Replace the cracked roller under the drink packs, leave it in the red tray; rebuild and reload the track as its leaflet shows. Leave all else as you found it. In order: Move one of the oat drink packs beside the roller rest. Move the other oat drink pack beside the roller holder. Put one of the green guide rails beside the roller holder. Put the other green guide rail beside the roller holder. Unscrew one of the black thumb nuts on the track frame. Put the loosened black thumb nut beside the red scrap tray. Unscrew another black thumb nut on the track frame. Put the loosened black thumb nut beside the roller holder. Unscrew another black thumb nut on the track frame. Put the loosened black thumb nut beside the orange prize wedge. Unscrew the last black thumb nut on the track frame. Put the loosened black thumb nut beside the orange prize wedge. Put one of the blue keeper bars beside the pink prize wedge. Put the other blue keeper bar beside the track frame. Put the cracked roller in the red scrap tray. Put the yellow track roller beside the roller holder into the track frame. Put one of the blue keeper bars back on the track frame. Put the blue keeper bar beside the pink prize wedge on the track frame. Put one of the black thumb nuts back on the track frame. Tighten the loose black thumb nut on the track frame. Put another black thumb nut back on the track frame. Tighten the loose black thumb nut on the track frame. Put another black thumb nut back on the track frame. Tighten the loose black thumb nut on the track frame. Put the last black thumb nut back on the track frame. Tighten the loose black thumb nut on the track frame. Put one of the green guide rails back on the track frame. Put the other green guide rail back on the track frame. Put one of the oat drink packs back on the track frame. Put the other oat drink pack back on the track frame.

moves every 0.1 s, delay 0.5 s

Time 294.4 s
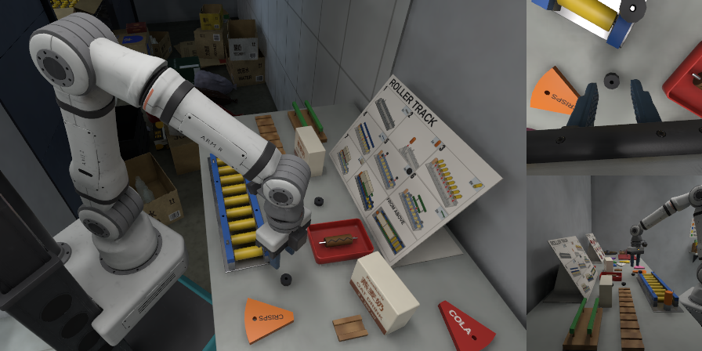C544 R511658342500600500555500583038e434554367

R500499500500500499500
R500500500
R500500500500500500500
R500505500
R500514500
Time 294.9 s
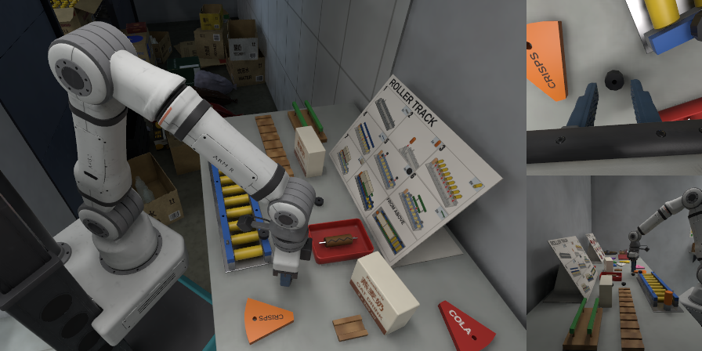C544 R512665340499600500515500599038e439556365

R500518500
R500517500
R500512501
R500505500
R500501500
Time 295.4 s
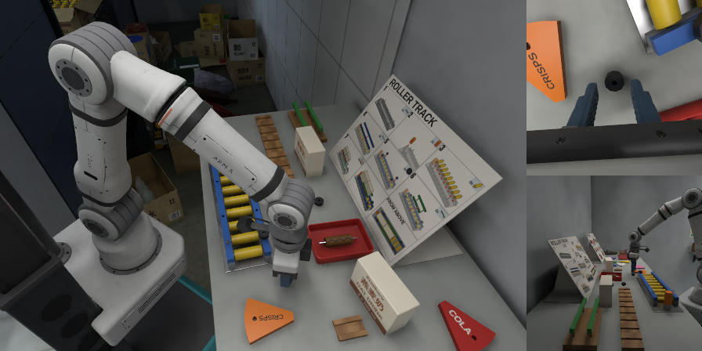C544 R512668340500600500515500599038e440556365

hold
hold
R500500500500500500476
hold
hold
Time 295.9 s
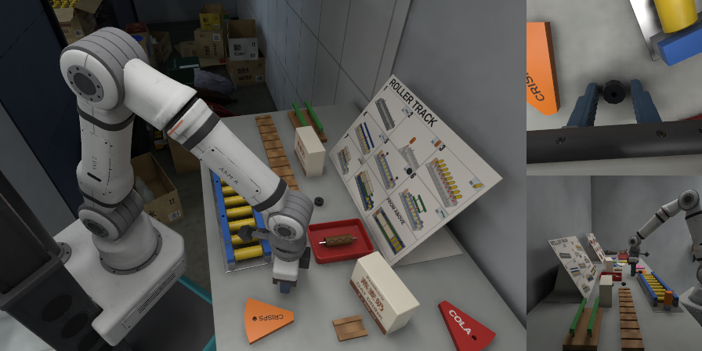C544 R512674340500600500515500599038e443557364

hold
hold
hold
R500492500
R500477500
R498469501500489500500
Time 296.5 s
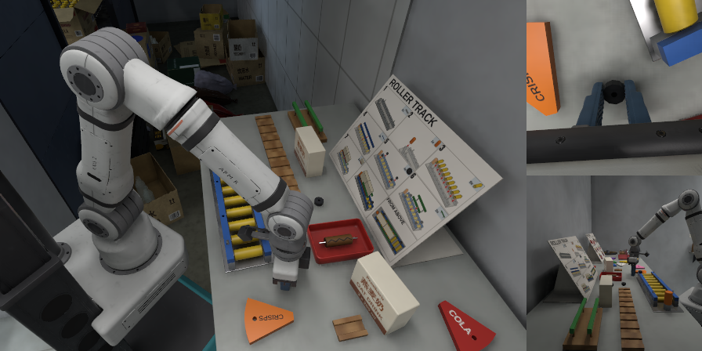C544 R512674340500600500515500599023e443557364

R494470503500471500500
R489475506500458500500
R483480509500453500500
R479484511500452500500
R478487512499452501500
R477489513499452501500
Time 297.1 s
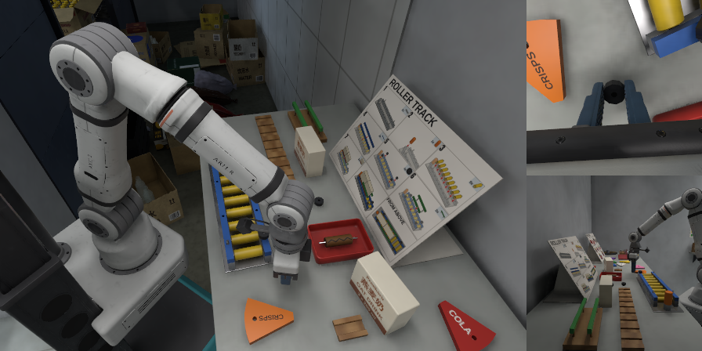C544 R512664341500600500503500600023e436555366

R477490513500452500500
R476491513500452500500
R476492513500452500500
R476494514500452501500
R475495514500452501500
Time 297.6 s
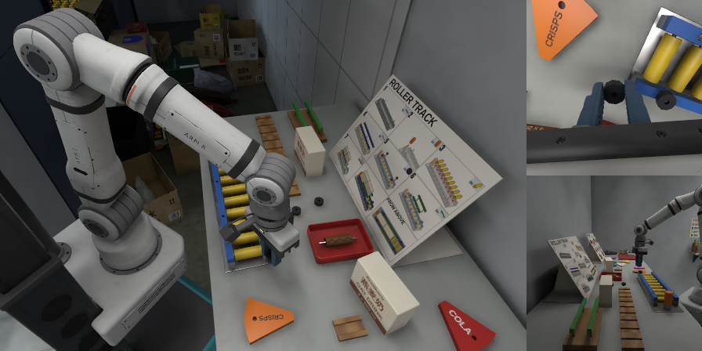C544 R502654346500600500424500565023e422552371

R476499513500452500500
R477505512500452500500
R482512510500457500500
R490517506500467500500
R497515502500479500500
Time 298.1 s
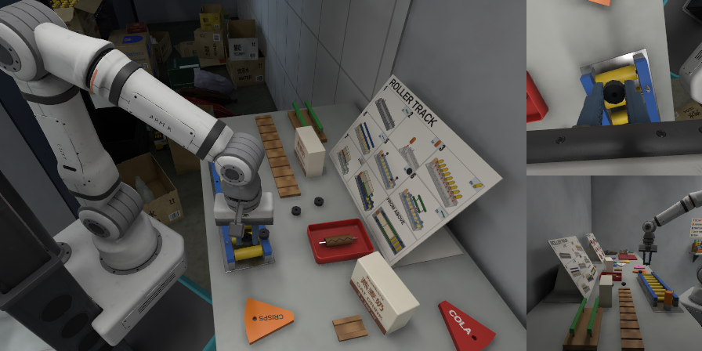C544 R488650353500600500402500480023e406551376

R500507500500491500500
R500501500500498500500
hold
hold
R500501500
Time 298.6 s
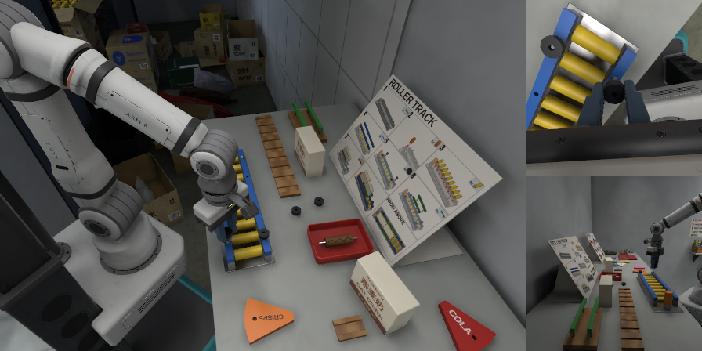C544 R479655358500600500442500418023e401551377

R500503500
R500504499
R500504499
R500504500
R501505500
R500505500
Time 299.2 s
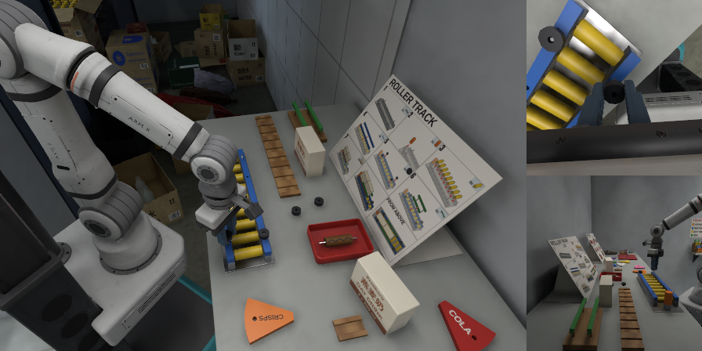C544 R479657358500600500446500416023e401551377

R500499500
hold
hold
hold
hold
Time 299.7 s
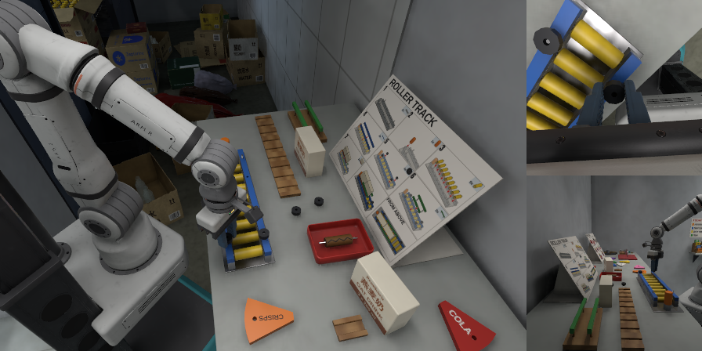C544 R479659358500600500446500416023e403551377

R500500500
hold
R501501500
R501501499
hold
R500501499
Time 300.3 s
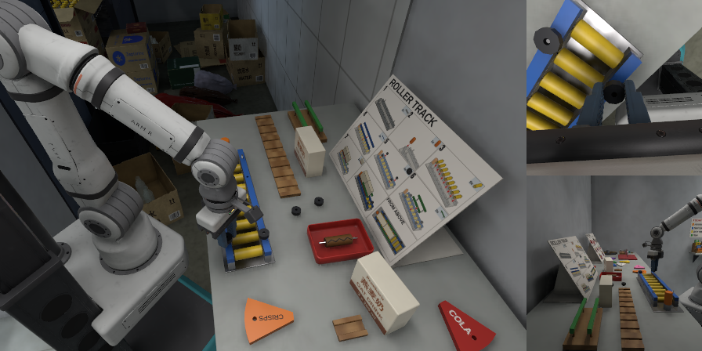C544 R479659358500600500446500416023e402551377

hold
R499501500
hold
R500501500
hold
R501500501
hold
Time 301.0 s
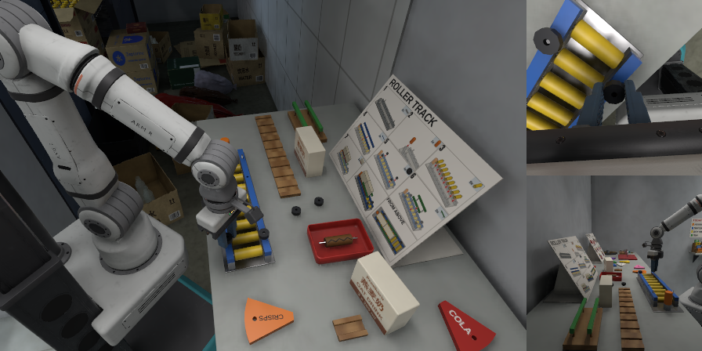C544 R479659358500600500446500416023e402551377

R501500500
R501502499
R500504499
R500506500
R500505500
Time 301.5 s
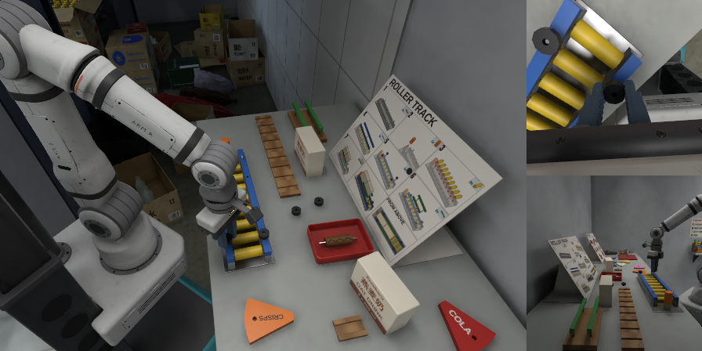C544 R479659358500600500446500416023e403551377

R500500500
hold
hold
hold
hold
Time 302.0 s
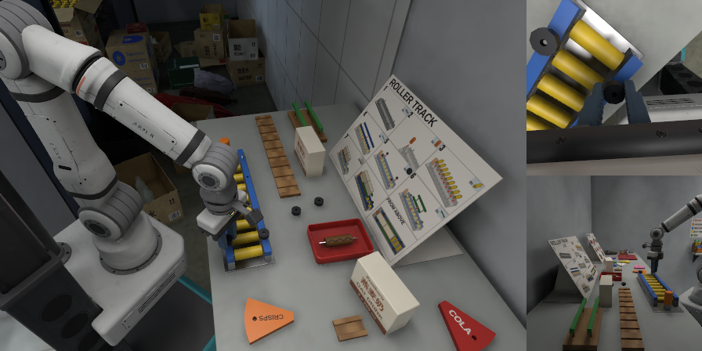C544 R479661358500600500446500416023e404551376

hold
R501500500500522500500
R501500500500544500500
R501500500500553500500
R501500500500554500500
R501500500500554500500
R501500500500553500500
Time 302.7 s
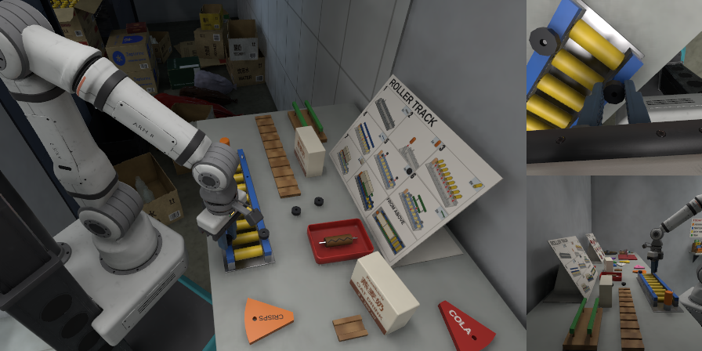C544 R479661358500600500435500424023e404551376

R501500500500553500500
R501500500501554500500
R501500500501554500500
R502500500500554500500
R502500500500554500500
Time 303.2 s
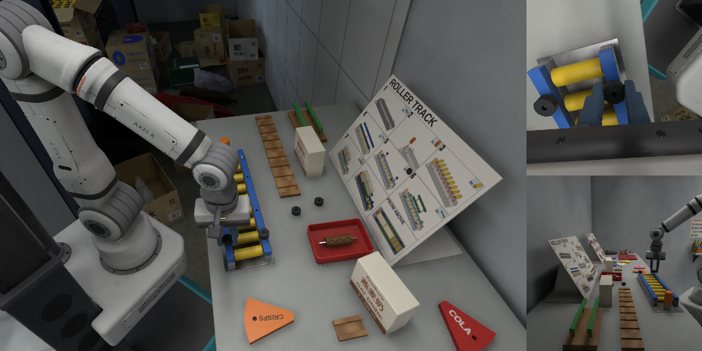C544 R479661358500600500401500513023e404551376

R502500500500554499500
R502500499500554499500
R502500499500553499500
R502500499500553499500
R502500499500554499500
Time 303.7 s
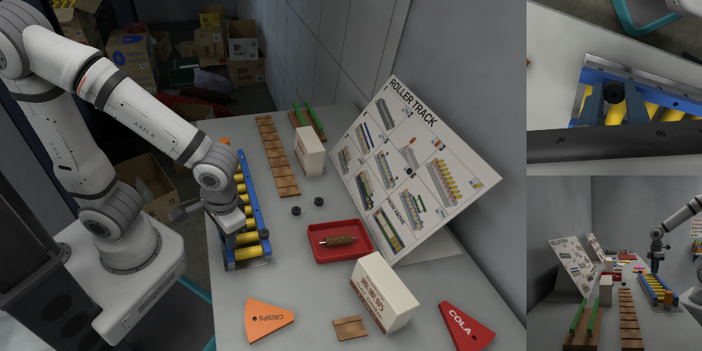C544 R479661358499600500459500591023e404551376

R502500499500554500500
R502500499500554499500
R502500499500554499500
R502500499500554499500
R502500499500554499500
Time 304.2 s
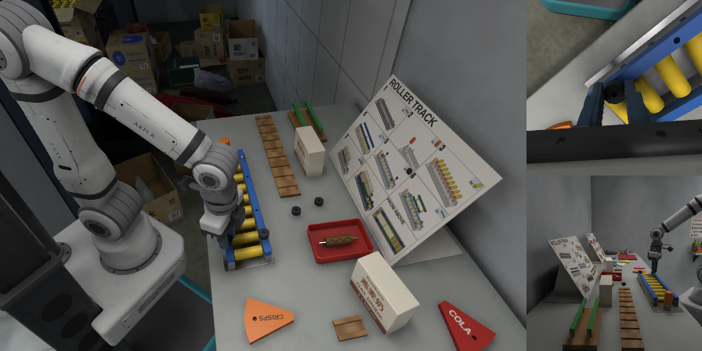C544 R479661358499600500555501584023e404551376

R501500499500553499500
R501500499500553499500
R501500499500554500500
R501500499500554500500
R501500499500554499500
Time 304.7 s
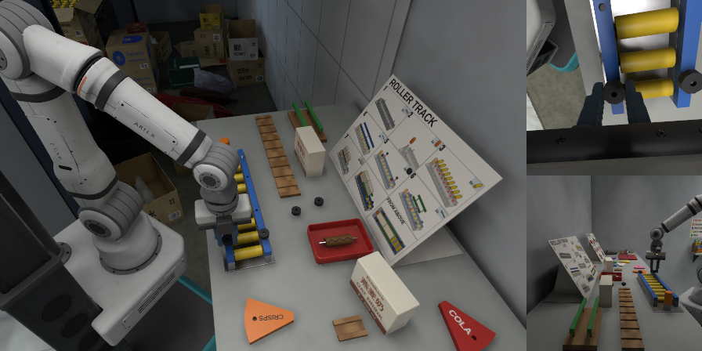C544 R479661358499600500600501498023e404551376

R501500499500554500500
R501500499500550500500
R501500499500531499500
hold
hold
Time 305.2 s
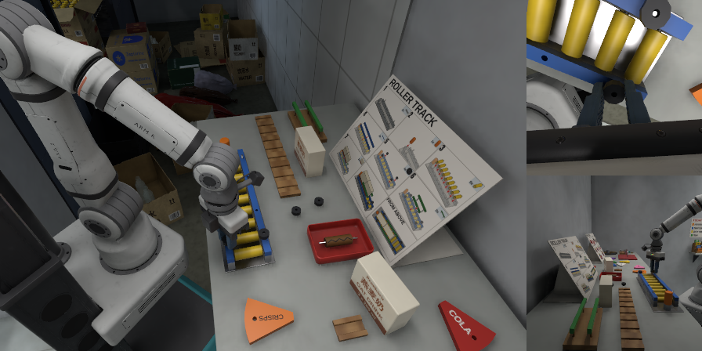C544 R479661358500600500551500414023e404551376

R501500499500500500500
hold
hold
R501500499500500500510
hold
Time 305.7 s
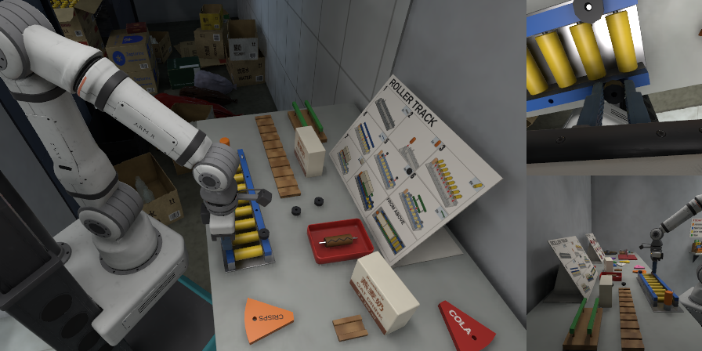C544 R479661358499600500506500400023e404551376

hold
R500500500500499500500
R500500500500496500500
R500500500500478500500
R500500500500458500500
R500500500500449500500
R500500500500448500500
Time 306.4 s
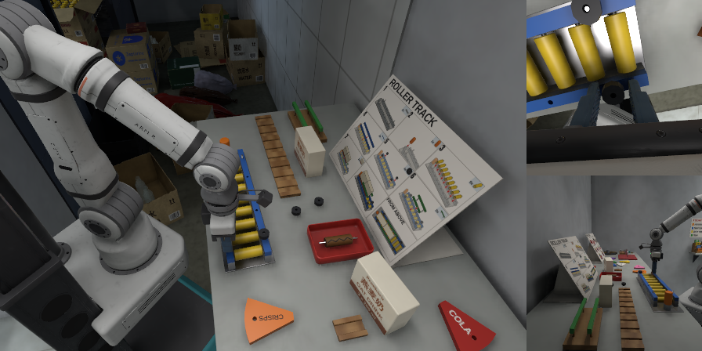C544 R479661358500600500506500400033e404551376

R500500500500448500500
R500500500500448499500
R500500500500448499500
R500499500500449500500
R500499500499448500500
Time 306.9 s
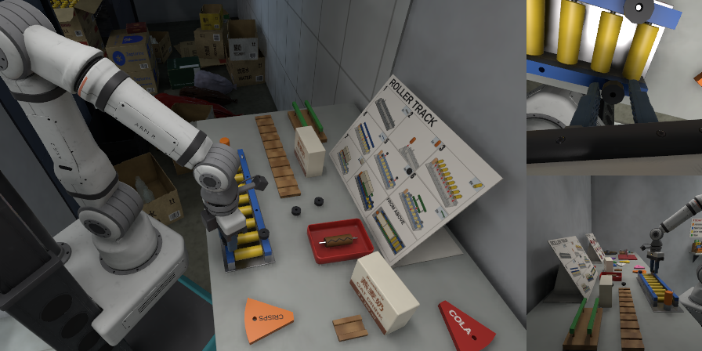C544 R479661358499600500570501428033e404551376

R500500500499448500500
R500500500500448500500
R500500500500448500500
R500500500500448500500
R500500500500448500500
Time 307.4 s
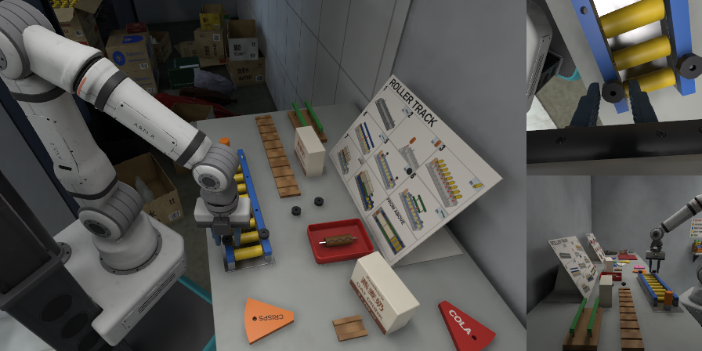C544 R479661358500600500598500518033e404551376

R500500500499448500500
R500500500499448500500
R500500500500448500500
R500500500500449500500
R500500500499449500500
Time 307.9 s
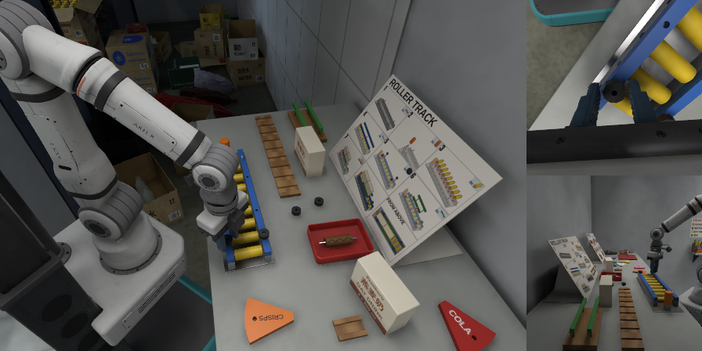C544 R479661358500600501539499592033e404551376

R500499500499448500500
R500500500500448500500
R500500500500448500500
R500500500500448500500
R500500500499448500500
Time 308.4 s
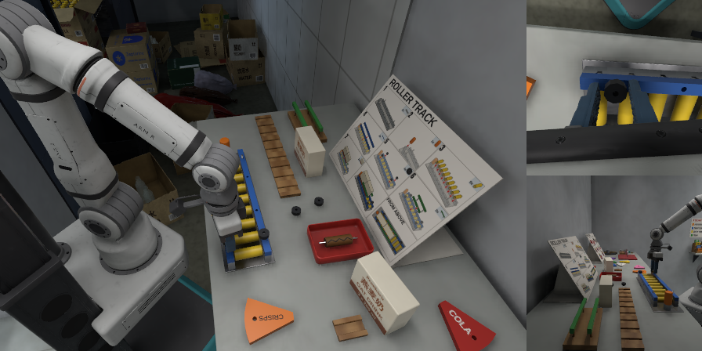C544 R479661358500600500446500584033e404551376

R500500500499448500500
R500500500500448500500
R500500500500448500500
R500500500500452500500
R500499500500470500500
